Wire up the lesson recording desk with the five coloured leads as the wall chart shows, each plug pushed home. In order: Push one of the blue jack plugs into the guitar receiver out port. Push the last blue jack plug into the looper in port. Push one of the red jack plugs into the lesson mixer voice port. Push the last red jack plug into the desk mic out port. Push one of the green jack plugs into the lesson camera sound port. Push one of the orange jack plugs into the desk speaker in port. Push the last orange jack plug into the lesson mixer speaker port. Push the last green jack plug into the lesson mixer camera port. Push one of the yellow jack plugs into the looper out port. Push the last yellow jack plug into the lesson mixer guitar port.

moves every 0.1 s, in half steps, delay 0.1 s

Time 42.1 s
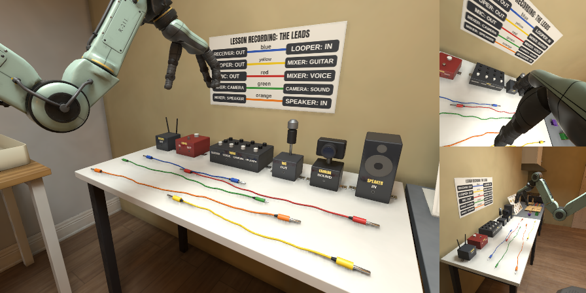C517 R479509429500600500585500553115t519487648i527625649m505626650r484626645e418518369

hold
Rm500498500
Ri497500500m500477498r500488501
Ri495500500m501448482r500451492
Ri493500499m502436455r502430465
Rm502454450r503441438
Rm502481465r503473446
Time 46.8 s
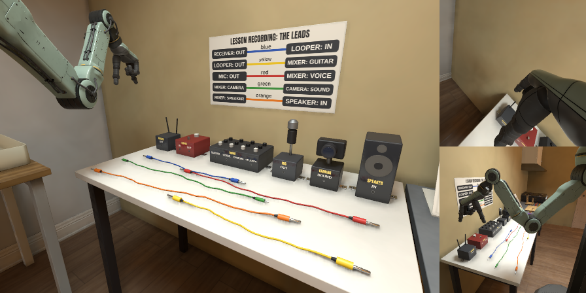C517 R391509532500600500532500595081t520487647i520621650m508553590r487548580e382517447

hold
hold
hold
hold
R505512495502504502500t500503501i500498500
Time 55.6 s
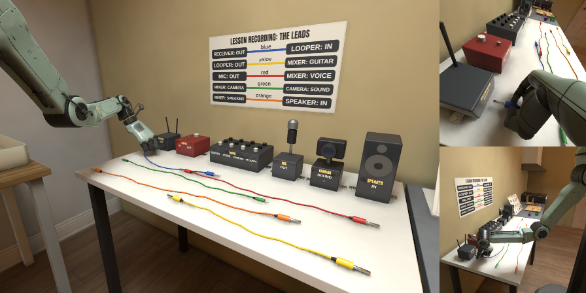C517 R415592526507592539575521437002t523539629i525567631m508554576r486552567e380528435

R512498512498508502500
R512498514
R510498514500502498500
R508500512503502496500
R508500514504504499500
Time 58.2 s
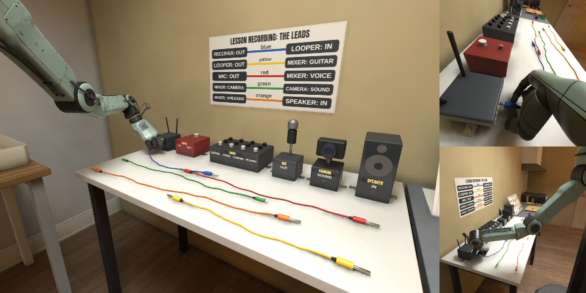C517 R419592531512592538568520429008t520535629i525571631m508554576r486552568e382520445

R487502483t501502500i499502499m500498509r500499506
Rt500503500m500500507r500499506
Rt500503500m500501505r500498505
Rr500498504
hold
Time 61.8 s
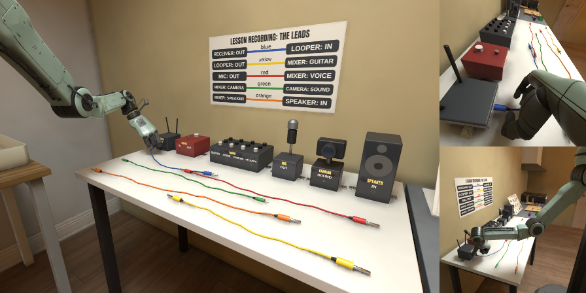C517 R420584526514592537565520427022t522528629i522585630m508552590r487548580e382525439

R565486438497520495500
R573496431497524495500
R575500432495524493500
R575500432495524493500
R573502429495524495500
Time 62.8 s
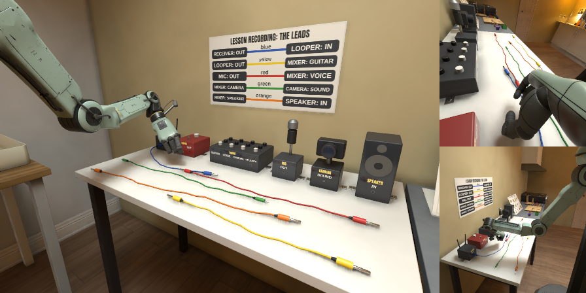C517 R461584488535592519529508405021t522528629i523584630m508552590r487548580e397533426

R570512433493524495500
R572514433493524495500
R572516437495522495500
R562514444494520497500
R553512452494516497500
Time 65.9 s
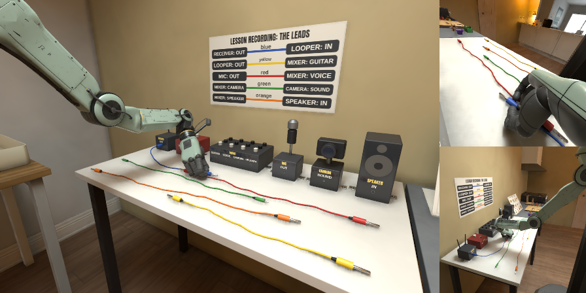C517 R487597460542591497492500400005t523541629i524577629m508553589r487548580e413527425

Rt500502500
hold
Rt500502500i500502501
Rt500502500
Ri499502502
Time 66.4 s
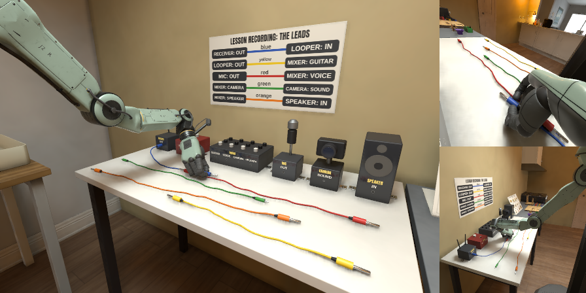C517 R487597460542591497492500400003t523543629i524577629m508553589r487548580e413527425

Rt500502500i499502502
Rt500502500
Rt499502500
Rt500500499i500499501
Rt501506496i501494499m500500497r500500497
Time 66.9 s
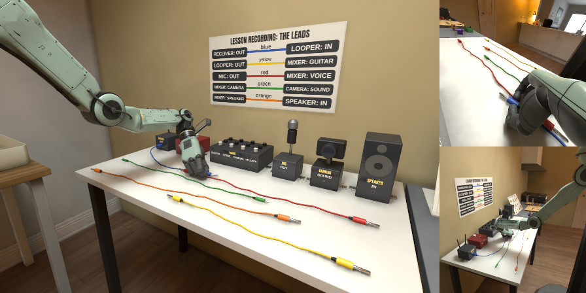C517 R487597460542591497492500400001t522545629i524577629m508553589r487548580e413527425

Rt502511493i502489496m500500496r500500496
Rt502512493i502488495
Rm500500496r500500497
Rm500500496r500500497
Ri501488496m500500496r500500497
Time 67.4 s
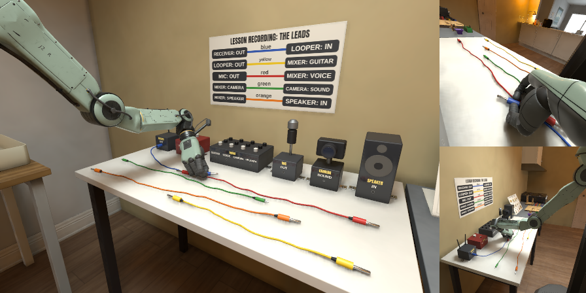C517 R487597460542591497492500400000t523548626i525576628m508553583r487548574e413527425

Rt501511495m500500496r500501497
Rt502511495m500500496r500501497
R499506504
R499492504t502511494i502487495m500501497r500501497
R497474504
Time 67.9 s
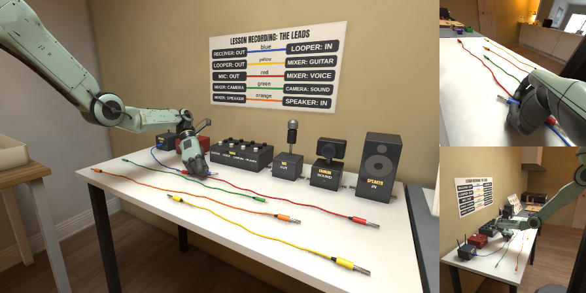C517 R487597460542591497492500400000t522548627i524575629m508553578r487550570e413527425

R492452509500494500500t502510494i502489495m500501498r500501498
R481440517502488500500t501506497i501493497r500501498
R464454532502478500500t501507497i501492497r500502499
R449476548502470502500t502509496i502491496
R440486555502464502500t502510494i502489495
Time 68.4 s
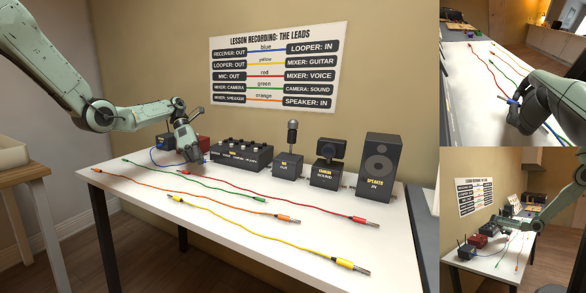C517 R479585468540591505508502400000t522547628i524575630m508554576r486552567e405532422

R438490552502464502500t502512493i502488494
R437494550503464505500t502513493
R437494550503464505500i502487494
R437498550501464504500
R439502550501462504500t502512494i502488495
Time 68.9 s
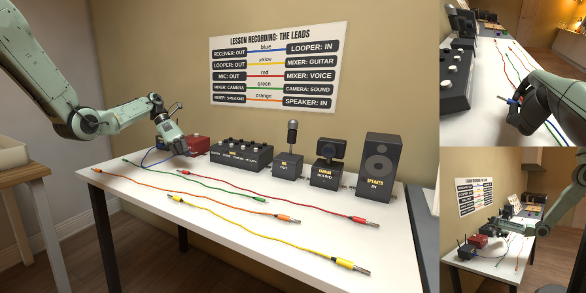C517 R461583483533592520542504409000t522547628i524575630m508554576r486552567e394537418

R440504553503462505500t502510494i502490495
R440506553503464505500t502511494i502489495
R443508557501464504500t502513493i502487494
R447512560501466504500t503514492
R460522556501472504500t502512493i502488494
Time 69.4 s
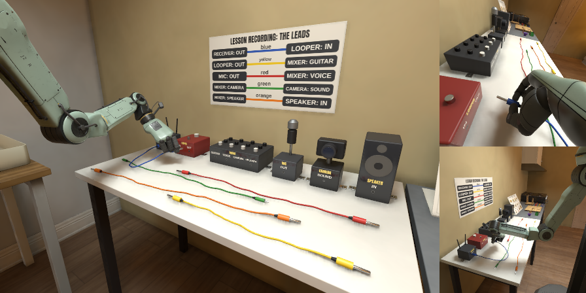C517 R445585499520593530570507429000t522547628i524574630m508554576r486552567e387538418

R475530549502478502500t503514492i503487493
R490528535502486502500
R501524518
R505514507
Rt502512493i501488494
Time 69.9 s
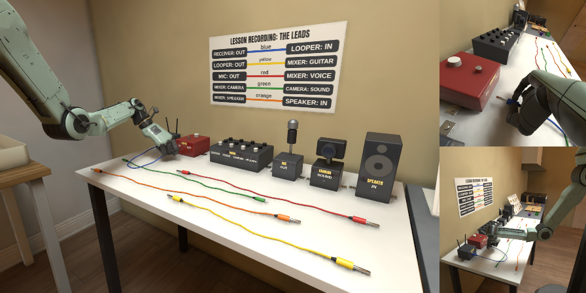C517 R442592507515593532578509437000t522548628i525575630m508554576r486552567e387537421

Rt502510494i501490495
Rt501506497i500494497m500500499r500500499
Rt502505497
hold
Ri501495498m500500501
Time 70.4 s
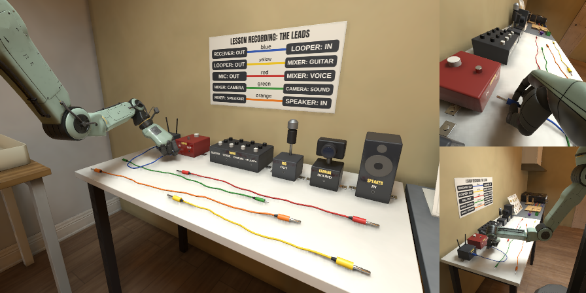C517 R442592507515593533578509437000t522547628i524574630m508554575r487552566e387537421

hold
hold
hold
hold
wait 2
R501498504500496500500
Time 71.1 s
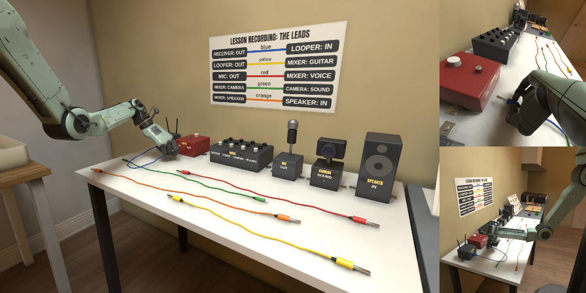C517 R442592507515593533578509437000t522547628i524574630m508554576r487552566e387537421

R501498508500492500500
R501498508502490498500t501507497i501494498r500500501
R503498509502490498500i501493497
R502496511500490500500
R504498511500490500500t501508496
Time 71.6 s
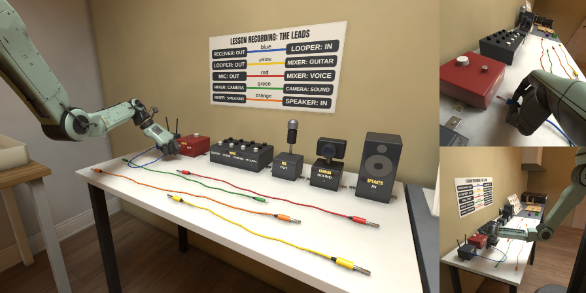C517 R442591510513593534583509445000t522547628i524574630m508554576r486552567e387537420

R508498514i501492497
R509500516
R509500516
R508500514502502498500
R508500514502506498500t501506497i501494497
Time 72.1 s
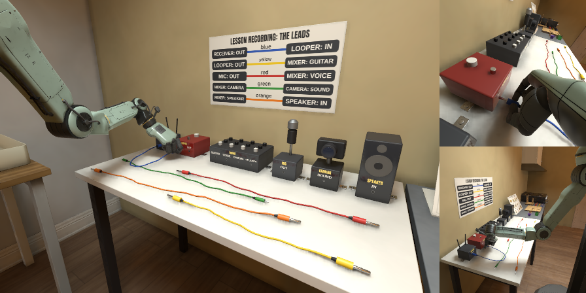C517 R444591513513593535584509447000t522547628i524574631m508554576r486552567e388536423

R506500511500506500500
R506498511500506500500t502508496i501493496
R506500511500506500500t503509496i502491496
R505500509t503511494i502490495
Rt503512493i502488494
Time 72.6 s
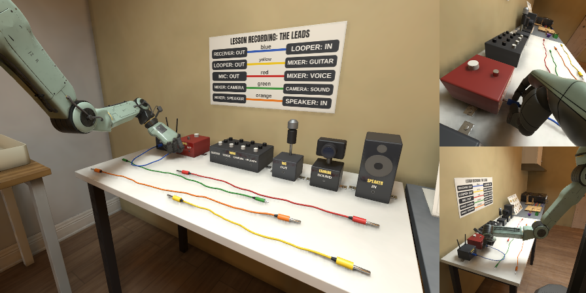C517 R446591516515593534581509442000t521547628i524575630m508554576r486552567e389533427

Rt504514492i502487493
Ri503486493
hold
hold
Rt502507497i501493497
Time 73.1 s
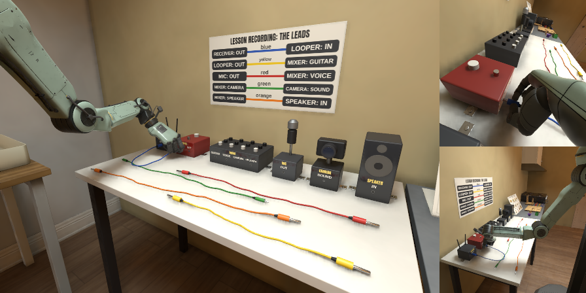C517 R446591516515593534581509442000t521547628i525574630m508554576r486552567e389533427

R500500502t499500500i499500500
Rt499499500i499501500
Rt500499500
R500500500t500499500i500501500
R500500498t500498500i500501500
R496504489t500498500i500502500
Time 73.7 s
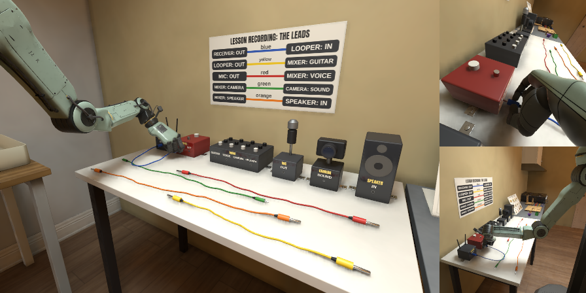C517 R446591516515593535581509442000t521546628i524576631m508554576r486552567e389533427

R492506478
R490506474i500500499
R492504476i500498500
R496504485i500497500
Rt501497500m500499505r500498504
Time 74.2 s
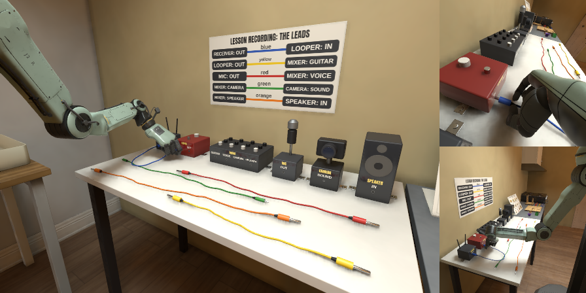C517 R444592510515593535581509442002t521544628i524576630m508554576r486552567e388536421

hold
Ri500499500
Rt501500500i500499500m500499510r500498509
R498500498t501504500i501495500
Rm500500507
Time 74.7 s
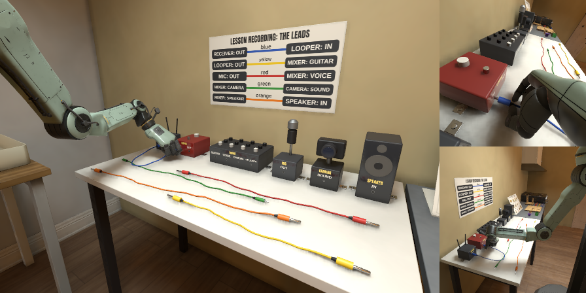C517 R444593510515593535581509442001t522542628i524573630m508552588r487548578e388536421

Ri500495500r500500502
Rt500498500i500495500
hold
R502498502i501495500
R505498509i501495500
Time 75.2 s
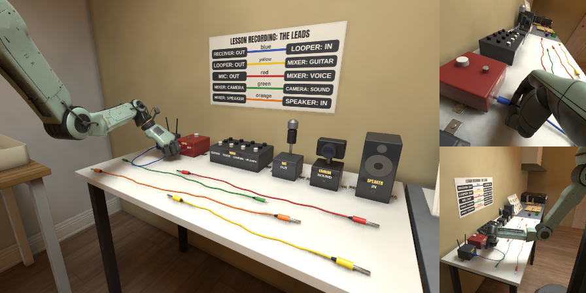C517 R444593510515593535581509442000t522542628i525566631m508552590r487548580e388536421

R507498515t500501500i500499500
R511498520t501508497i501494496m500500498r500500498
R514498525t502516492i503487491m500499496r500500496
R516498527t503520489i504482488
R514498525t503520489i504481488m500500496r500500496
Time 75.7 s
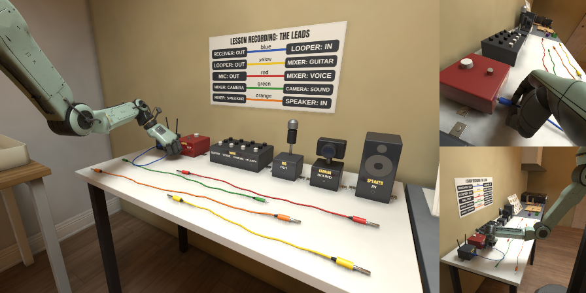C517 R446593513515593534581509442000t521544628i525565630m508552586r487548576e389534425

R509496518m500500496r500500497
Rm500500496r500500497
Rt504519489m500500496r500501497
Rm500500496r500501497
hold
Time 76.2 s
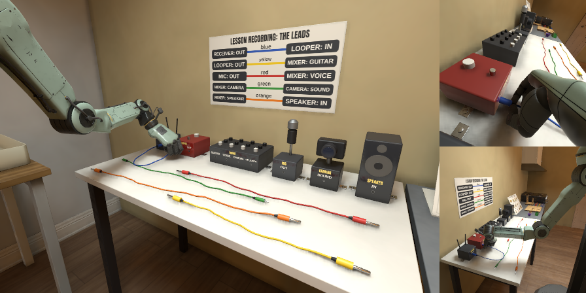C517 R446593514515593534580509441000t521544628i525565630m508552580r487549571e390534426

Rm500501497r500501497
Ri504482489
R501496506t503511494i502490493m500500501r500500501
R496496497t501496499i499506499m500499506r500499506
R496496497t501486500i498518500m500498508r500498510
